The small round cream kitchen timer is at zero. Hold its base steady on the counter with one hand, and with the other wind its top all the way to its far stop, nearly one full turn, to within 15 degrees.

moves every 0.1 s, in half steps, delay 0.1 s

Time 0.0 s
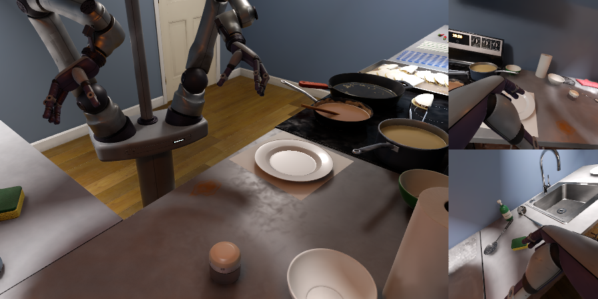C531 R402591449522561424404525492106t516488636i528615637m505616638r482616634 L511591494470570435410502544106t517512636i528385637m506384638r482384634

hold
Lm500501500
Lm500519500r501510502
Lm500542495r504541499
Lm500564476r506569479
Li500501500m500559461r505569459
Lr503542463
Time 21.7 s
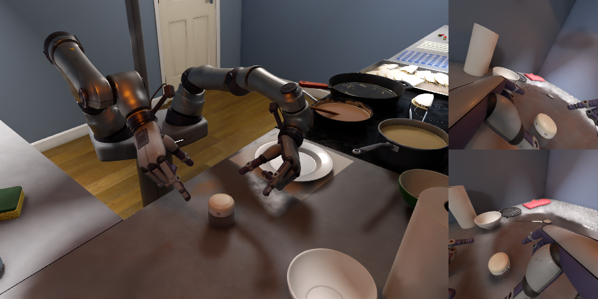C531 R477616406559581502494507400072t517487635i528614637m505536599r489530588 L518621411422547459459511590072t517513636i528385637m506464599r489470588

hold
hold
hold
hold
hold
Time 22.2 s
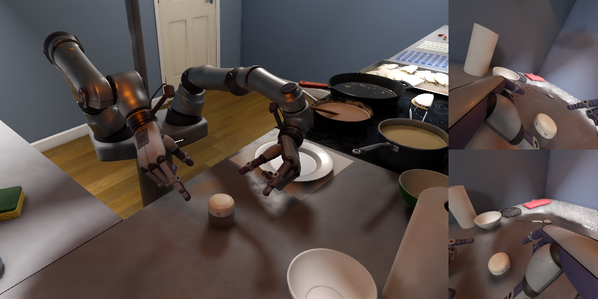C531 R477616406559581502494507400072t517487635i528614637m505536599r489530588 L518621411422547459459511590072t517513636i528385637m506464599r489470588

hold
hold
hold
hold
hold
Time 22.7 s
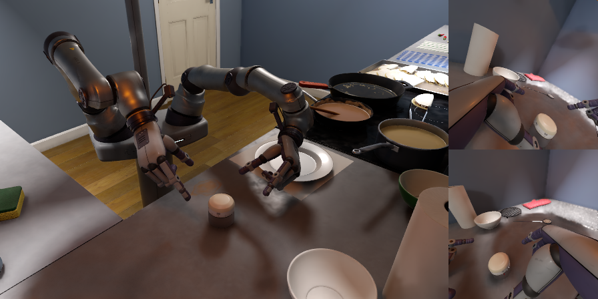C531 R477616406559581502494507400072t517487635i528614637m505536599r489530588 L518621411422547459459511590072t517513636i528385637m506464599r489470588

L493506497t500496501i500505501
L485512495t499490501i499510501
L476520493t500488503i499512503m500500498r500500499
L469526488t500498500i500501500m500499500r500499500
L464530485t500499500i500501500m500499500r500500501
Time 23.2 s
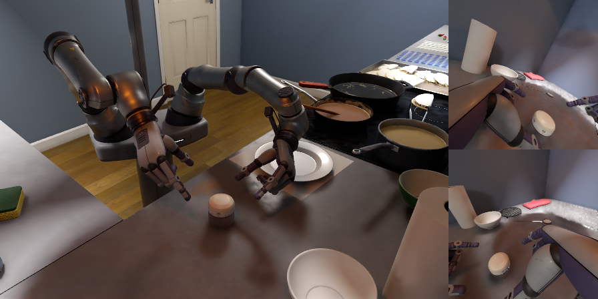C531 R477616406559581502494507400072t517487635i528614637m506536599r489530588 L513625410422547459459511590057t517503638i527396640m506464598r489469588

L464530483t500486501i499513501m500501497r500501497
L464532483t500501499i500498499m500501500r500500501
L466532482t500498499i500500499m500500501
L466530482i500502498r500499502
L468528484t500498499
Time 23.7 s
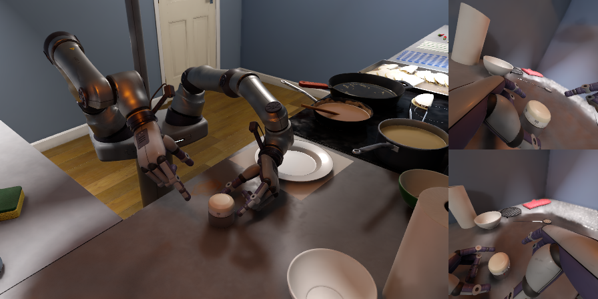C531 R477616406559581502494507400072t517487635i528614637m505536599r489530588 L504634405422547459459511590052t517499637i527398639m506464598r489469589

L475520487t500496500i500503500
L484514491t500491500i500507500m500500499r500501499
L493508495t500476499i498522498m500502495r500502495
Lt500495500i500504500m500501500r500500499
L500500500t500506500i501493500m500500502r500499501
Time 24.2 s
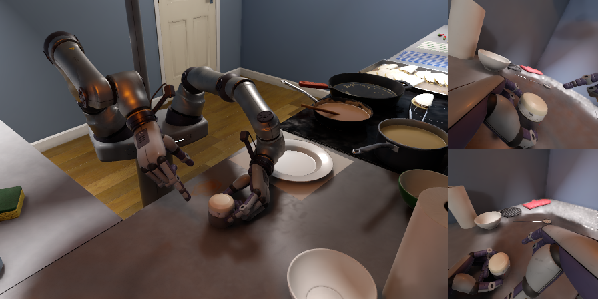C531 R477616406559581502494507400072t517487635i528614637m505536599r489530588 L500637403422547459459511590032t517486637i526412638m506464596r489470586

Lt500510500i501490500m500499503
hold
Lt500502500i500498500
Li500501500
hold
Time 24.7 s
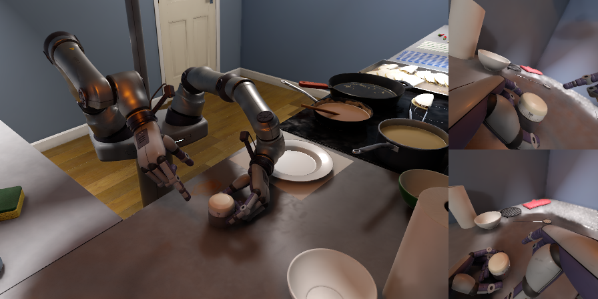C531 R477616406559581502494507400072t517487635i528614637m505536599r489530588 L500637403422547459459511590046t517495637i527402638m506464599r489469588

L500502500
L500504500
L500506500
L500508500
L500510500t499500500
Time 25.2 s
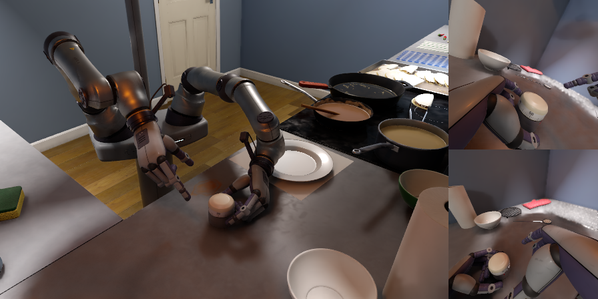C531 R477616406559581502494507400072t517487635i528614637m505536599r489530588 L500638403422547459459511590045t518495637i527403638m505464599r489469588

L500498500
Lt497500500
Lt497500500
Lt499500500
hold
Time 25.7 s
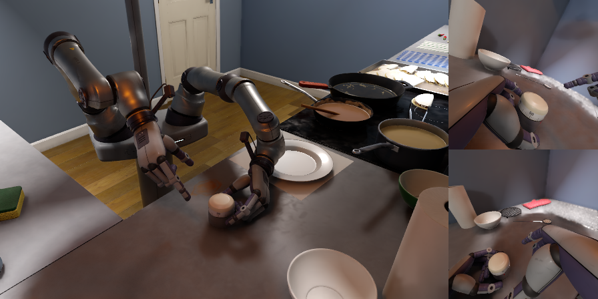C531 R477616406559581502494507400072t517487635i528614637m506536599r489530588 L500638403422547459459511591045t517495637i527403638m505464599r489469588

hold
Lt498500500
hold
R502502500t500509502i500494501 Lt499498500i500503500
R505506497t499510502i499492501 Lt499492500i499509500
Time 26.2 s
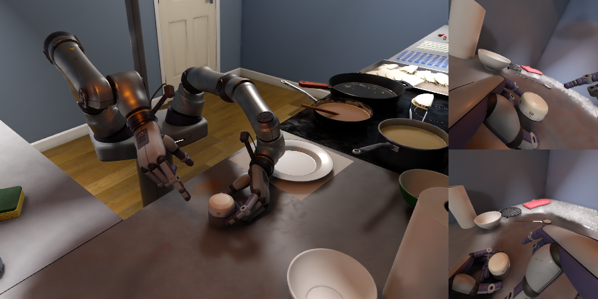C531 R477616406559581502494507400071t517487635i528614637m506536599r489530588 L500638403422547459459511590045t517495637i527403638m506464599r489469588

R513512493500500498500 Lt500489500i499512500
R523518491t500501500i500499500 Lt500490500i499512500
R529524490500500498500t500511501i499489501m500499498r500500498 Lt500497500i500501500
R533526489499500496500t500501500i500498500m500500499r500501500 Lt501486498i499516497m500501497r500501498
R534528489499500496500t500508501i499491501m500499498r500500498 Lt502469494i498532492m500502495r500502495
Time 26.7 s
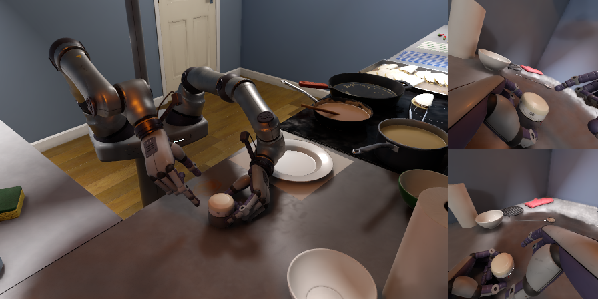C531 R483621404561580502495507400050t516502638i527601639m505536598r489531587 L500638403422547459459511590032t517487637i526412638m506464598r489469588

R535528493499500496500t501520500i499479500m500498495r500499495 Lt503459489i497543486m500502495
R536528495499500496500t500500499i500499499m500500501r500500501 Li497541486m500502495r500501495
R536526497499500496500t500496499i500504499 L498502500t504457488i496545484m500502495r500501495
R532524498499500496500t500496499i501504499 Lm500502495r500501495
R524518499t500508499i499492499 Lm500502495r500501495
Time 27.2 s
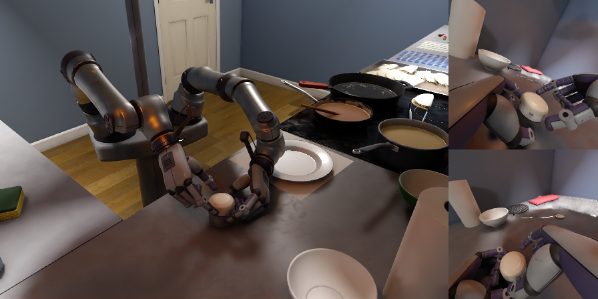C531 R492628403563578502495506400045t517505637i527597639m505536598r489531588 L500638403422547459459511590028t515484637i526413638m506467591r489471580

R516512499 Lt505459489i496544485m500501495r500501495
R508506500t500510500i499491500 Lt505461489i496541486m500501495r500501495
Rt500510499i499490499m500500498r500499498 Lt505463491i497539488m500501495r500500495
Rt501523497i498476496m500498495r500498495 Lt505466492i497537489m500501495r500500496
Rt503537491i497461488m500498495 Lt505467493i497536490m500500496r500500497
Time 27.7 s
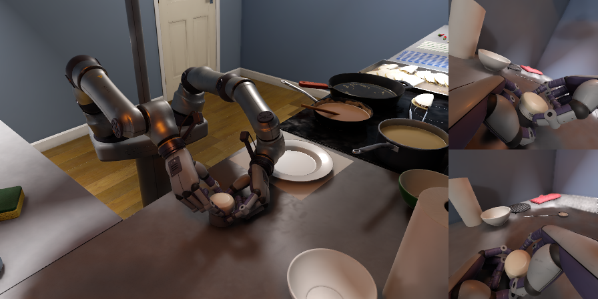C531 R495630402563577502495506400029t516516637i526587638m505535596r489530586 L500638403422547459459511590027t515485637i526413638m506469582r489472572

Rt504540489i497458486m500498495r500499495 Lt504468493i497535490
Rt504543487i496456484m500498495r500499495 Lm500499498
Rt505541488i497457485m500498495r500499495 L500502498500500500500t504469493i497534491
R500502502500506500500t505538490i497460487m500498495r500499495
R500502502500514500500t504532492i497465490m500499495r500499495 Lt505466493i497536490
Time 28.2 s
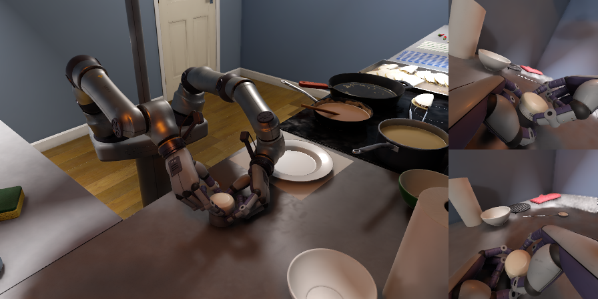C531 R495630402564577501494507400026t515517637i526587638m506532589r489528579 L500638403422547459459511590028t516485637i526414638m505468579r489472571

R501502504500524500500t504525495i498472493m500499495r500499495 Lt505464492i497537489
R501504506502534502500t504520497i498477496m500499495r500500495 Lt506463491i497538488
R502504508502544502500t504516498i498481497m500499495r500500496
R504504507500552500500t504514498i498483497m500500496r500501497
R504504509498556498500t504515498i498481497
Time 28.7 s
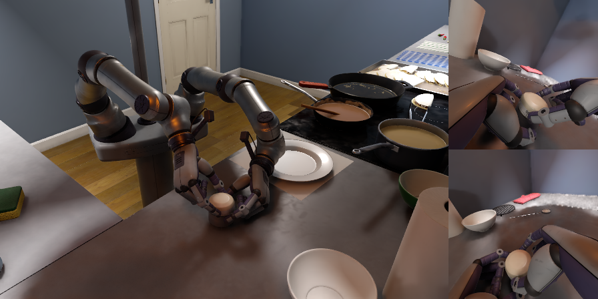C531 R495630403561577480460508408026t515516637i526587638m506531581r489528571 L500638403422547459459511591028t516485637i526414638m506468579r489472571

R504504509497558496500t505524496i498473494m500501498
R506504509497558496500t505531493i497465490
R506504509495554495500t506534492i497464489
R506504509495548495500t506533493i497465490
R506506507495540497500t506532493
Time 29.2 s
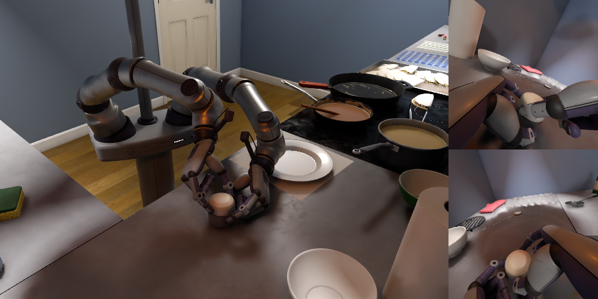C531 R496630404547573450422507438026t514516637i526587638m506532579r489528571 L500638403422547459459511591028t515485637i526414638m506468579r489472571

R505506505495530497500t507531493i497467491
R503506504498520498500t506529494i497470492
Rt506526495i497471493
Rt506525496i498473494
Rt505524496
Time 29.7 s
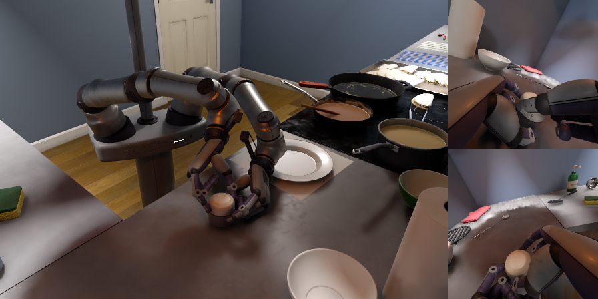C531 R496630404539571442413507450027t516516637i526587638m505532578r489528571 L500638403422547459459511591028t516485637i526414638m505468579r489472571

Ri498474494
Rt503517498i498481497
R498502498500492502500t501505500i499495500
R497502496503482504500t500499500i500501500
R495502495505468505500i500501500
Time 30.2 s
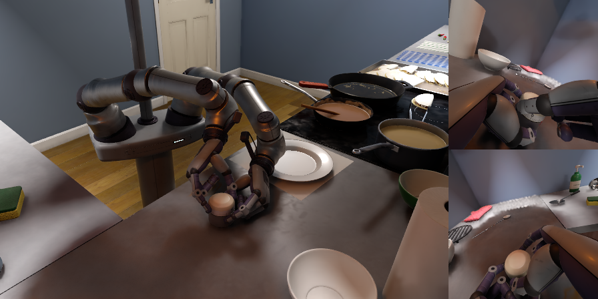C531 R496630404542572445417507445029t517514637i526588638m506532578r489528571 L500638403422547459459511591028t516485637i526414638m506468579r489472571

R494500493507456505500t499499500i500502500
R492496491507444505500t499498500i500502500
R494498491506436507500t500495500i501504500m500500504r500500504
R494498491503434505500t500496500m500502510r500501510
R496498489501434504500t500498500i500501500m500502510r500501510
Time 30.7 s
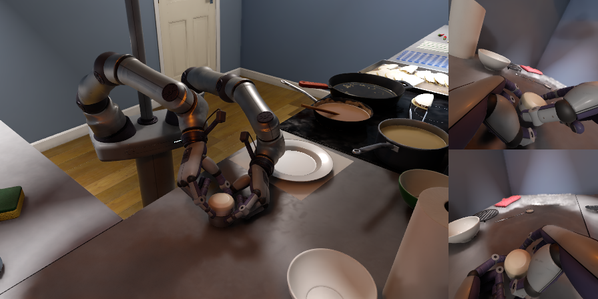C531 R495631403559577476455507411036t516510637i526592638m506532583r489528575 L500638403422547459459511590028t516485637i526414638m505468579r489472571

R496496489500440500500m500503510r500502510
R498496490500450498500t501503500i500497500m500503512r500502509
R498494492499464496500t501504500i500496500
R499496494499478496500t500504500i499496500
R499498496500490498500t500504500i500495500
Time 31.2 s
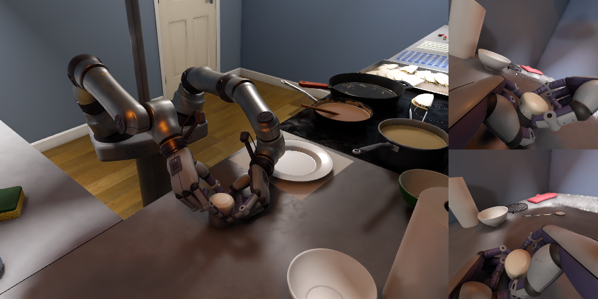C531 R495630402564577501494507400034t517513637i526590638m506536598r489531588 L500638403422547459459511590028t516485637i526414638m506468579r489472571

Rt500503500i500500499
R500500500500506500500t500499500i500499500
R500500502500514500500t501515498i498483497m500499497r500499498 L498502500
R501500506500524500500t502532493i497467492m500498495r500498495
R502502508500536502500t504543488i496458486m500498495
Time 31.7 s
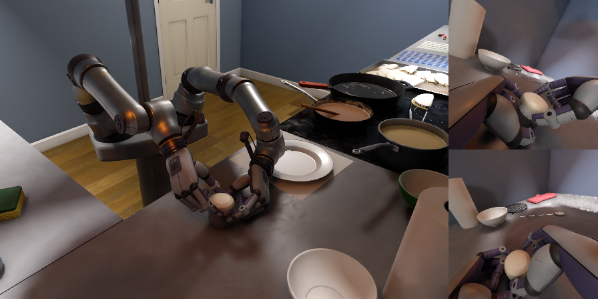C531 R495630402564577496485507401029t514516636i526587638m505535596r489530586 L500638403422547459459511590028t516485637i526414638m506468579r489472571

R502502508500546502500t506541489m500498495r500499495
R502504508500552500500t507542488i496456484m500498495r500499495
R502504508500556498500t508539489i496459486m500498495r500499495
R504504507497556496500t508534491i497463489m500498495r500499495
R506506507495556497500t508529494i498469492m500499495r500499495
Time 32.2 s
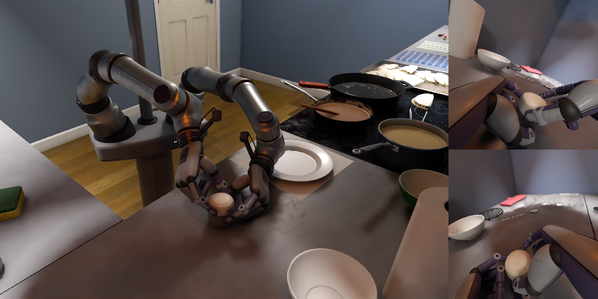C531 R495630403557575467442507419026t513517636i526586638m505532588r489528578 L499638403422547459459511591028t516485637i526414638m506468579r489472571

R506506507495554497500t508523496i498474494m500499495r500499495 Lt507463491
R506504507495550495500t507520497i498478496m500499495r500500495
R505504505495540497500t506518498i498480497m500500496r500500496
R505504503496528499500t506517498i498481497m500500497r500501497
R503504504496518499500t504513499i499486498r500500499
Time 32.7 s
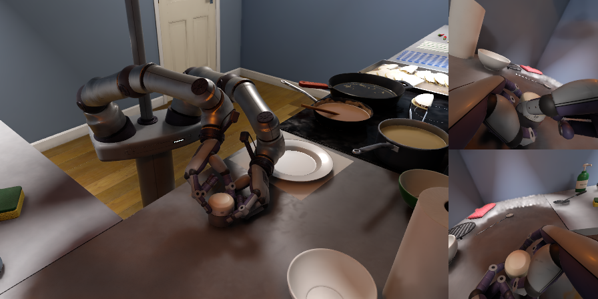C531 R496630404541572444415507447027t515516636i526587638m505531581r489528571 L500638403422547459459511591028t517485637i526413638m505468579r489472571

R500504500500502500500t501504500i500496500m500500501r500500501
R498502498502486502500t499500500i500501500m500500502 Li497539487
R497500495505468505500t499499500i500501500
R496500493506454507500t499498500i500501500r500500501
R492498491506444507500t500498500i500501500 Lt505462490
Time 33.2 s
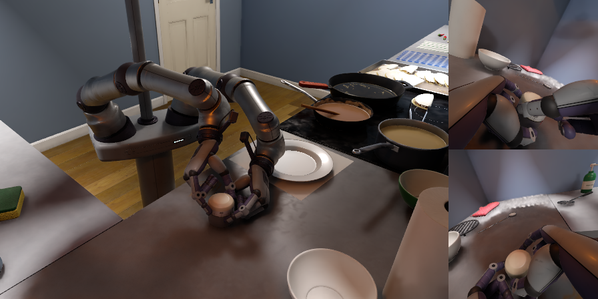C531 R496630403547574451424506436030t515514637i526589638m506531583r489527572 L500638403422547459459511590028t518485637i526414638m506468579r489472571

R492498491506436507500t500494500i500505500m500501504r500500504 Li497539487
R494498491505434505500t501496500m500502509r500501509
R496498491503434504500i500502500m500503510r500502510
R498496490500440500500t502500500i500499500m500504510r500502510
R498496488500450498500t502504500i500498500m500504508r500502508
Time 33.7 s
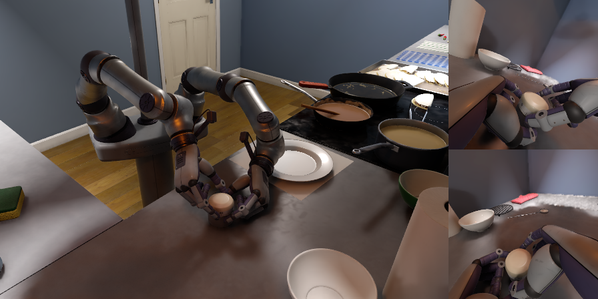C531 R495631403562578491477507403038t516509637i526593638m506534593r489529583 L500638403422547459459511590028t517485637i526414638m505468579r489472571

R498496490500464498500t501505500i499493500
R497498495499478496500t500505500i499491500 Lt504463491i497538488
Rt500504500i500496500
R500500500t500499500i500501500
R502500502500506500500t501515498i499483497m500499497r500500498
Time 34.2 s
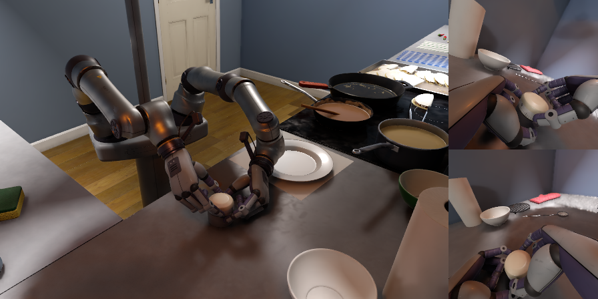C531 R495630402564577502495507400033t516513637i526589639m506537598r489530588 L499638403422547459459511590028t517485637i526414638m506468579r489472571

R500500502500514502500t502531494i497466491m500498495r500499495 Lt504464492i497537489
R501500504500524502500t504542489i497456485m500498495
R501502506500534500500m500498495r500499495
R502502508500544500500t507542488i496457484m500498495r500499495 Lt505465492i497536489
R502504508500552500500t508539490i497460486m500498495r500499495 Lt505466492
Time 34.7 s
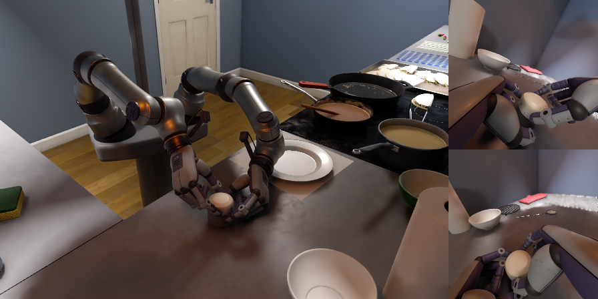C531 R495630403562577486469507405027t513516636i526586638m505534591r489529581 L499638403422547459459511591028t516485637i526414638m506468579r489472571

R504504509500556498500t507534492i497464489m500498495r500499495 Li497535490
R504504509500558498500t507528495i498470492m500499495r500499495
R506504509497556496500t506522497i498476495m500499495r500499495 Lt505464492i497536489
R506506509495554495500t506517498i498481496m500499495r500500495
R506506509493548495500t506514498i498484497m500499495r500500496
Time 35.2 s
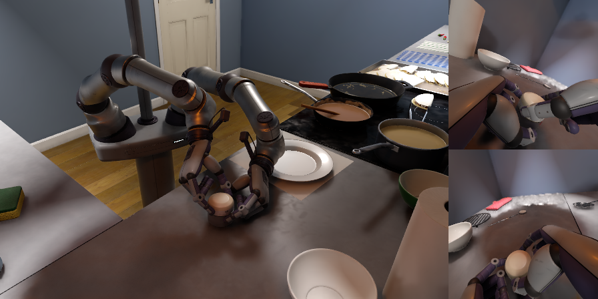C531 R495630403550574455427507432027t514515637i526586638m505532583r489528573 L499638403422547459459511591028t516485637i526414638m506468579r489472571

R506504507495540497500t506514499i499485498m500500496r500500497
R505504505496528499500t505521497i498478495
R505504503498516498500t503517498i498481497
R500504500500502500500t501505500i500495500m500500501r500500501
R498502498502486502500t500499500i500501500
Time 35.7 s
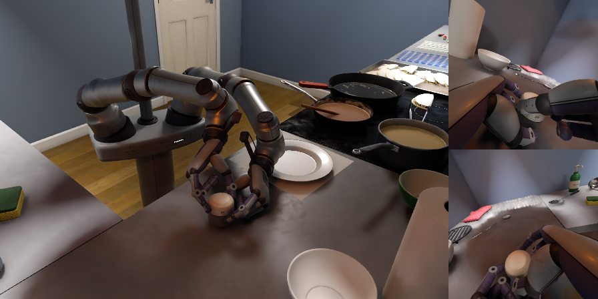C531 R496630404541571443415507448028t515515637i526587638m506532580r489528571 L500638403422547459459511591028t517485637i526414638m505468579r489472571

R497500495505468505500t500498500i500501500
R496500493507456507500t499498500i500501500 Lt505463491i497537488
R494498493506444507500t499497500i500502500
R494498491505436505500t500496500i501504500
R494498491503434505500
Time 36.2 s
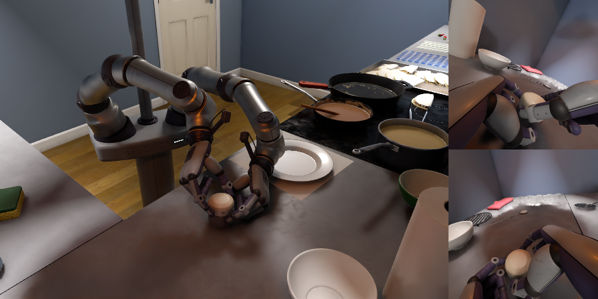C531 R496630403555576465440506420033t515512637i526590639m506532581r489528572 L500638403422547459459511590028t517486637i526414638m506468579r489472571

R494498489501434504500i500501500m500501505r500500504
R496496491500440500500t501500500m500502510r500501510
R496496489500452498500t501504500i500498500m500505517r500503516
R498496492500466498500t501505500i499492500m500504513
R499498494500478498500t500505500i499496500
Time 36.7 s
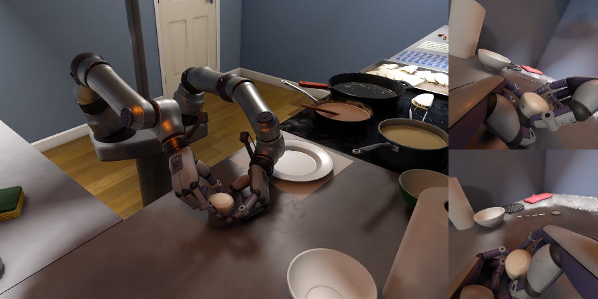C531 R495630402563578499490507401034t516512637i526590639m505536596r489530586 L500638403422547459459511590028t517486637i526414638m506468579r489472571

R499500496500488498500t500504500i499495500
R500500498t500499500i500498499
Rt501517498i499482497m500499497r500499497
Rt502533493i497467491m500498495r500498495
R500500500500502500500t504543488i497458485m500498495
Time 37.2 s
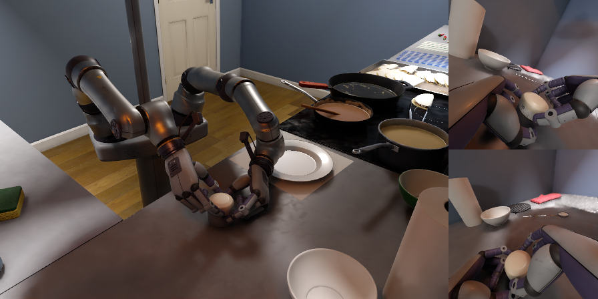C531 R495630402564577502495507400029t516515637i526586638m506535596r489530586 L499638403422547459459511590028t517486637i526414638m505468579r489472571

R500500502500506500500m500498495r500499495
R501500504500514500500t505543488i497457485m500498495r500499495 Lt504463491
R501502506500524502500t505540489i497459486m500498495r500499495
R502504508500534502500t506534492i497464489m500498495r500499495
R502504508500546500500t506527495i497471493m500499495r500499495
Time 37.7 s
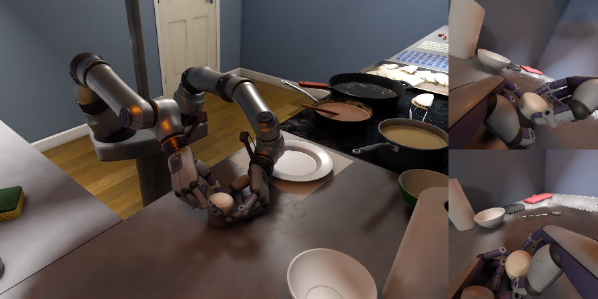C531 R495630403563577491478507403026t514517636i526586638m505532588r489528578 L499638403422547459459511591028t516486637i526414638m506468579r489472571

R502504508500552500500t506521497i498476495m500499495r500499495
R504504509500556498500t505517498i498480497m500499495r500500495
R504504509499558496500t505514498i498483497m500499495
R506504509497556496500m500500496r500501497
R506506509495554497500t505521497i498477495
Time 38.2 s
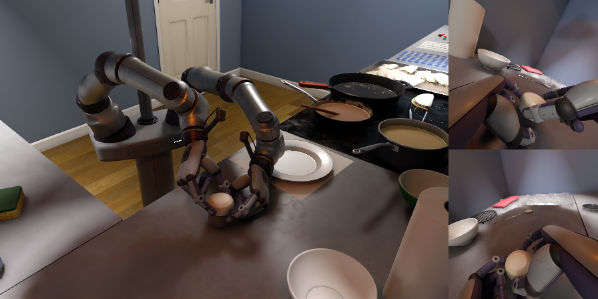C531 R495630403553575460434507425027t515515636i526587638m505531580r489528571 L499638403422547459459511591028t516486637i526414638m505468579r489472571

R506506509495548495500t506528495i498470492m500501499
R506504509495542495500t506533493i497466490m500501499
R505504505495528497500
R505504503498516498500t504523497i498476495
R500504502500502502500t501507499i499493499
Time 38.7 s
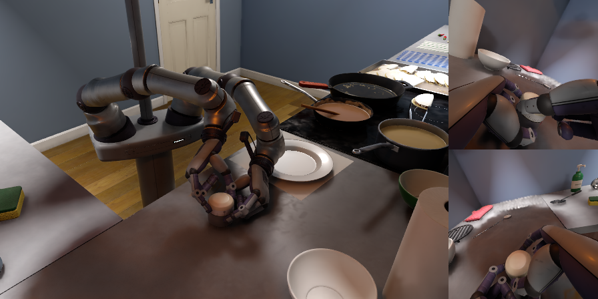C531 R496630404541571442414507449027t514515636i526586638m505532579r489528570 L499638403422547459459511591028t516486637i526414638m506468579r489472571

R500504500503486504500t500499500i500501500m500499501
R497502496505468505500t500498500i500501500
R494500493507454507500t499498500i500501500
R494498491507444507500t500497500i500501500
R494498491505436505500t500496500i500503500m500501504r500500504
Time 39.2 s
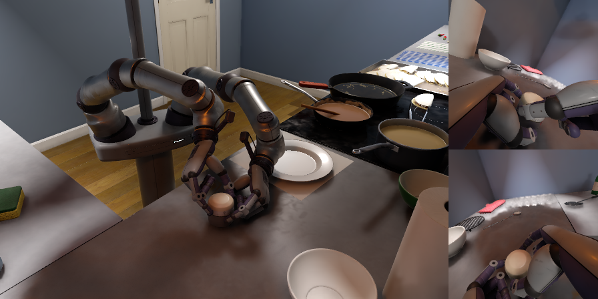C531 R496630403551575458431506428031t515513637i526589638m506531580r489528570 L500638403422547459459511590028t517486637i526414638m506468579r489472571

R494498491503434504500t501497500i500503500m500502510r500501510
R494496491501434504500m500502512r500501510
R496496491500440502500t501500500m500503512r500502510
R498496490500450498500t501504500i500497500m500504510r500502509
R498498490499466496500t501506500i500495500
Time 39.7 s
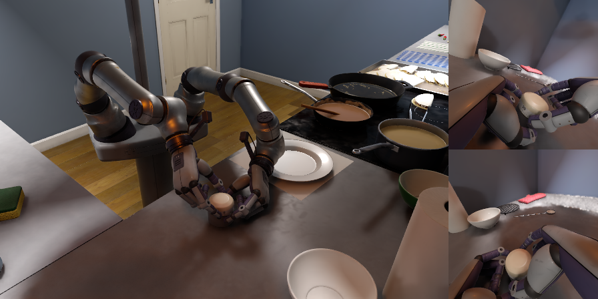C531 R495631403563578496485507401036t516511637i526592638m505535595r489530584 L500638403422547459459511590028t517486637i526414638m506468579r489472571

R498498492500480498500r500501504
R499498496500490498500t500504500i500499500
Rt500508500i499491499m500500499r500500499
R500500502500506500500t501524496i498475495m500498495r500499496
R500500502500514500500t503539490i497461488r500498495
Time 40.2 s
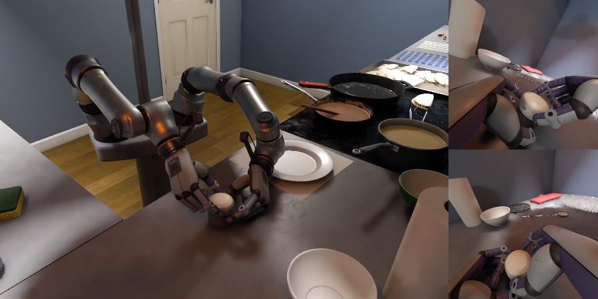C531 R495630402564577501493507400030t516515637i526587638m505536597r489530586 L499638403422547459459511590028t517486637i526414638m505468579r489472571

R501500506500524500500t504542488i496459486m500498495r500499495
R501502506502534502500t506543487i496456484m500498495r500499495
R502504508502546502500t507542488i496457485m500498495r500499495
R502504508500552500500t508538490i497460488m500498495r500499495
R502504508498556498500t507532492i497466490m500499495r500499495
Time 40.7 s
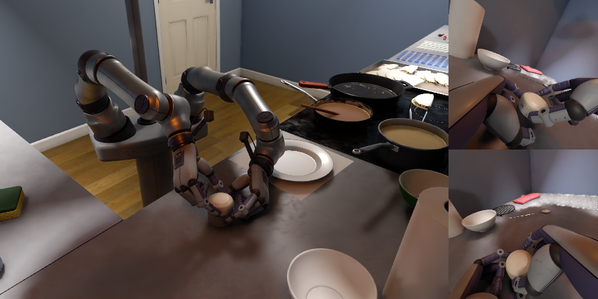C531 R495630403562577483465508407026t513518637i526587638m506533589r489528579 L499638403422547459459511591028t516485637i526414638m506468579r489472571

R504504509498558498500t507526495i498472494m500499495r500499495 Lt504464492i497536489
R506506509497556496500t506520497i498478496m500499495r500500495
R506506509495554495500t506516498i499482497m500499495r500500495
R506506507495548495500t505514498i498484497m500500496
R505504505495540497500t504516498i498482497m500500497
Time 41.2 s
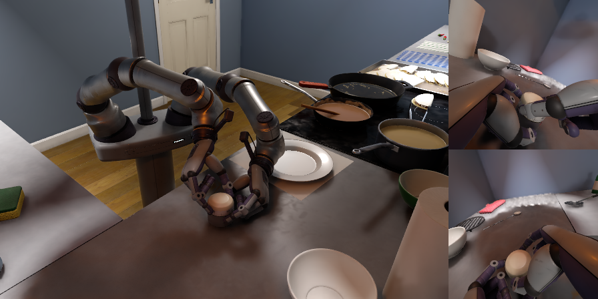C531 R496630404548573452424507435027t515516637i526587638m505531581r489528571 L499638403422547459459511591028t516485637i526414638m505468579r489472571

R505504505495528497500t505525496i498474495
R503504504498516498500t504521497i498479496
R500504502500500502500t501506500i499494500m500500501
R500504498503486504500t500499500i500501500
R497502495505470503500t500498500i500501500
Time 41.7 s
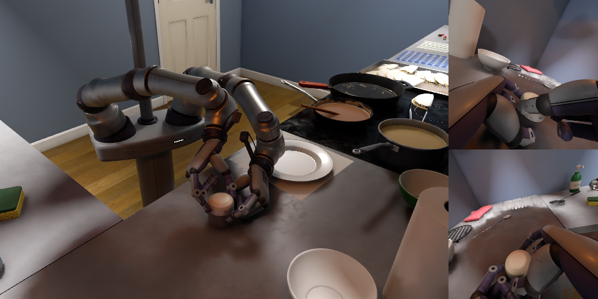C531 R496630404542572445417506445028t516515637i526588638m505531580r489528570 L499638403422547459459511591028t516486637i526414638m505468579r489472571

R494500493507454505500t499498500i500502500
R492496491506442507500t499497500i500502500
R494496491506436507500t499496500i500504500 Lt504463491i497537488
R496498491505434505500t500497500i500502500
R496498491503434504500t501498500m500502508r500501508
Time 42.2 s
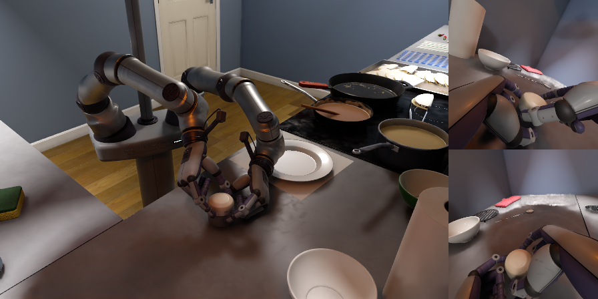C531 R495631403557577472450507414034t515511637i526592638m505532580r489528570 L500638403422547459459511590028t517486637i526414638m505468579r489472571

R496496491500440500500m500502510r500501510
R498494490498450498500t501503500i500497500m500505516r500503516
R498496490497464496500t501505500i500495500
R498498492499478496500
R497498496500490498500t500504500i499495500
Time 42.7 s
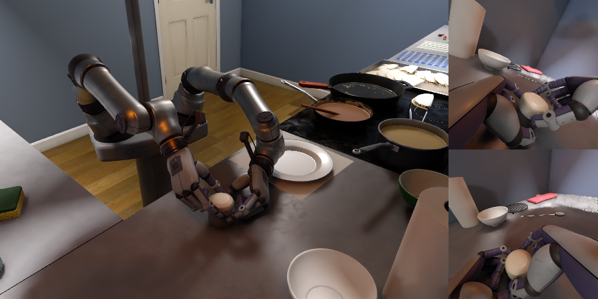C531 R495630402563577500492507401033t517513637i526589638m506536597r489530587 L499638403422547459459511590028t517486637i526414638m505468579r489472571

Rt500500499i500499500m500500501
Rt501517498i499482497m500499498r500499497
Rt502533493i497467491m500498495r500498495
Rt504542489i497458486m500498495
R500500502500506500500m500498495r500499495
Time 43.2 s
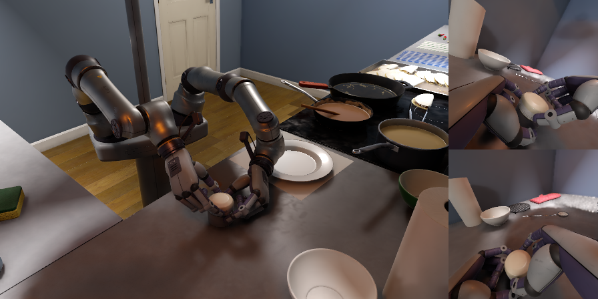C531 R495630402564577502495507400028t516516636i526586638m505535594r489529584 L499638403422547459459511590028t516486637i526414638m506468579r489472571

R501500504500514500500t505543487i496457484m500498495r500499495
R501500506500524502500t505541489i496459486m500498495r500499495
R501502506502534502500t506536491i497463489m500498495r500499495
R502504508500546500500t507530494i498468492m500499495r500499495
R502504508500552500500t507524496i498474494m500499495r500499495 Lt505464492i497536489
